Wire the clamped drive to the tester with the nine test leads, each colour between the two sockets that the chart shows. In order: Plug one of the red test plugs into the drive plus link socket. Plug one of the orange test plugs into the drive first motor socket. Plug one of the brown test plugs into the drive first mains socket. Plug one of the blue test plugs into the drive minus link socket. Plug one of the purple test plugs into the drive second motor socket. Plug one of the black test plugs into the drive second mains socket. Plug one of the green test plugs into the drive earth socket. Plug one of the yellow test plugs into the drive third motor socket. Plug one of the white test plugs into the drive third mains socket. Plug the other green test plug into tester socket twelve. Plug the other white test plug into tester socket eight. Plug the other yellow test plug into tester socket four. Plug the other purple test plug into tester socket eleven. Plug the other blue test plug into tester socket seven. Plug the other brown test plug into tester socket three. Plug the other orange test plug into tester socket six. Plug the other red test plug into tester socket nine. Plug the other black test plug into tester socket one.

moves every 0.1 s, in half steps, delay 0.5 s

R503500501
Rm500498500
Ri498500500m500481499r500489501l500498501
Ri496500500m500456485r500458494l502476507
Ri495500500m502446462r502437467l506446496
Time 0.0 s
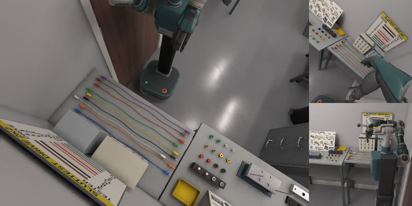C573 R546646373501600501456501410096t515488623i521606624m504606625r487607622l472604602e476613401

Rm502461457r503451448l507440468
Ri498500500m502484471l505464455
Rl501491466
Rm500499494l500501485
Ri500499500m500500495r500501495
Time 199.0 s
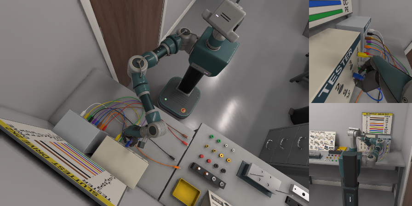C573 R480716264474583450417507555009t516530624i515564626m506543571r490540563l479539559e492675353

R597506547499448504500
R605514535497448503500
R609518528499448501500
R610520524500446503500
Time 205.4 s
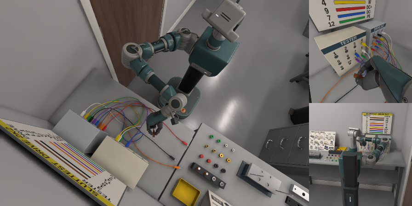C573 R510704275499582442401506510000t516536624i516557625m507545563r490543556l478542551e486667365

R468514479500518500500t501513496i502487495
R482512484500510500500t501511496i502488495
R492508490
R500502494
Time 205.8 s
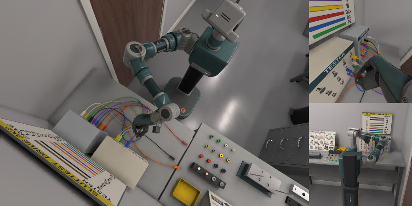C573 R491700273480583447411507545001t516535624i516557625m507545562r490543556l478542550e490661361

Rt501512496i502489496
hold
hold
hold
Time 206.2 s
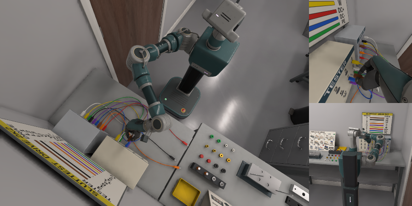C573 R483703269473583451418507557001t516535624i516557625m507545562r490544556l478542550e493661356

hold
R500500500500498500500
R500500497500496500500
R497500495499496501500
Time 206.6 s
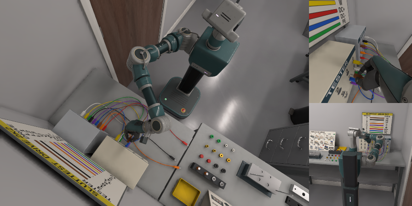C573 R482703268473583451418507557001t516535624i516557625m507545562r490544556l478542550e494662356

R495498490499496501500
R495498490500496500500
R498498490
R500498492
R500498494
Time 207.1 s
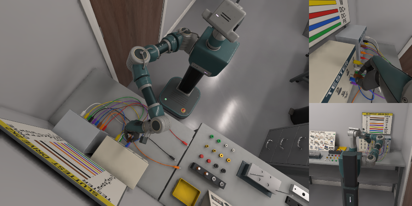C573 R482703267474583451418507556001t516535624i516557625m507545562r490544556l478542550e494662356

Rt502513496i502487496
Rt503516495i503485494l501500501
Rt503519493i503482492
Rt503521492i504479490
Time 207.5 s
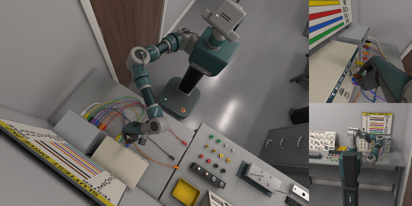C573 R480703265475583450416507554001t516535624i516557625m507545562r490544556l478542550e494662355

Rt504527488i505473487m500500501
R503500497t506536481i508465480
R501500496t506537480i508464479
R500502492i508463478
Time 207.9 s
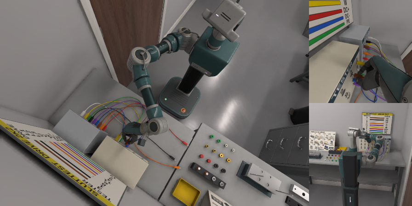C573 R480703265475583450416507554001t516536624i516558625m507545562r490544556l478542550e494662355

R498502490i508463477
R497500489
R495500488
R495502485
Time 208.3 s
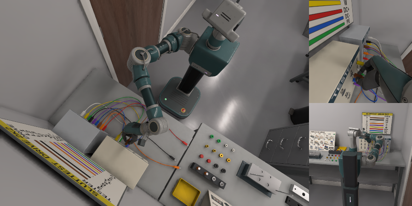C573 R480703265475583450416507554000t516536624i516557625m507545563r490544556l478542551e494662355

R495502485
R495500488
R497500489
hold
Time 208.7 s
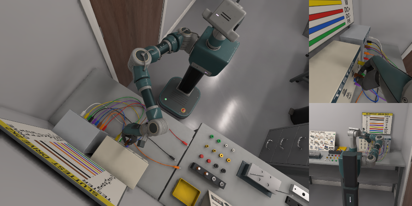C573 R479703264475583450416507554000t516537623i516557625m507545563r490544556l478542551e495663354

R498502490
R498502496
R501500501
R503500505
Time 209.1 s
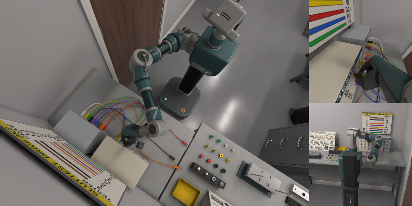C573 R479703262475583450416507555000t515537623i516558625m507545563r490544556l478542551e496663353

R506500508
R507500507
Rt504533483i507465480m500500499
Rt504534482i507464479
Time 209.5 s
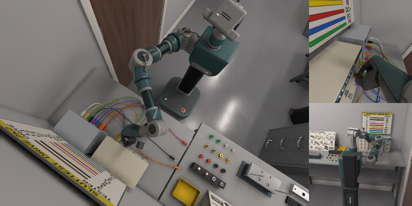C573 R479703263475583450416507554000t515537623i516557625m507545563r490544556l478542551e496663353

Rt504536481i508463477
Rt503528487i506470485
Rt501510497i502489496
Rt500499500i500501500
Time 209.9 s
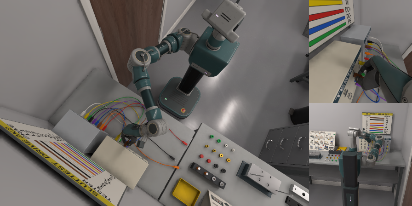C573 R479704263474583450416507554000t517537623i516557625m507545563r490544556l478542551e495663354

Rt500499500i500501500
Rt499499500i499502500
Rt500499499i500502499
Rt500497499i500504499
Rt500497499i500503500
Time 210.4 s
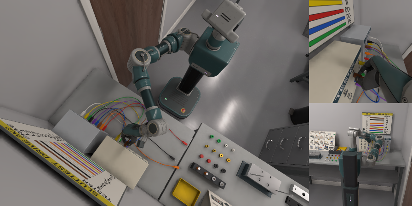C573 R479703263474583450416507554000t517536624i516557625m507545562r490544556l478542551e495663354

R503498503t499497500m500500502r500499501
R504490504t498498501m500499506r500498503l500498503
R509482508500498500500i499500500m500498507r500496505l501497504
R522474517499490501500m500497505r500498506l500499504
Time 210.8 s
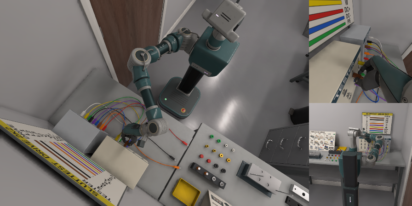C573 R479703264475583450416507554004t518533624i516560625m507545562r490544556l478542551e495663354

R537470525499482501500i499501500m500498504l500499502
R554478521499468501500t499500500m499500502r500500502l500500502
R564492509499454501500m499500502r500500502
R570508491499448501500m500501502r500500502l501500502
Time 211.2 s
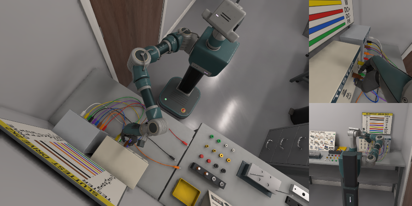C573 R479703264475583450416507554009t517530623i516563625m507544565r490542557l478541552e495662355

R571518475499446501500r500500502
R570526461499444501500m500501502r500500502l500500502
R568526454497444503500l500500502
R568528451499444501500
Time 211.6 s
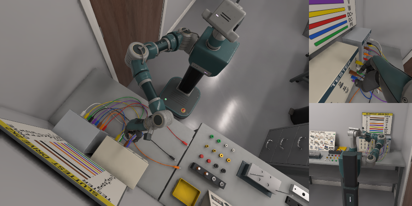C573 R487698268481582446409507542009t516529624i515564625m507542571r490540563l478539556e491659360

R568528451497444500500m500501501
R568530451496444502500
R565534451496444502500
R563538451496444502500
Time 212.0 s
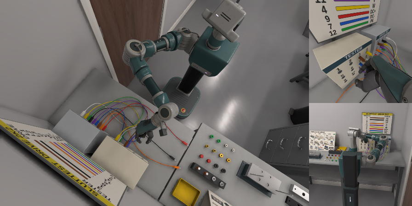C573 R502701262503582442400506503009t515529624i515565625m507543573r490540565l479539558e488661363

R558544453497446500500
R554550457497446500500
R550556462497446500500
R545560465496448502500
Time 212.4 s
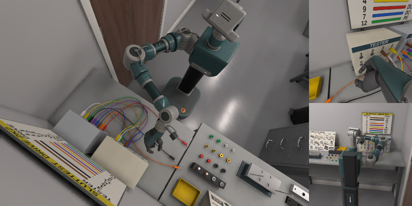C573 R517708252525581447407504463010t515529624i515565625m507543574r490540566l479539560e488667360

R539560468496450502500
R534558474496456502500
R529554477497462500500
R522542485497470500500
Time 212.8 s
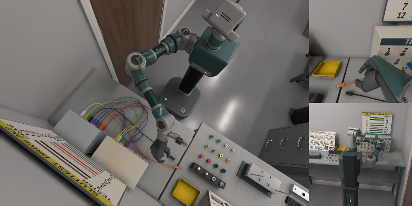C573 R530717242544581460430503429010t515529624i515565625m507544574r490540566l479539560e490675355

R515528492497480500500
R508512497499490501500
R506504500
hold
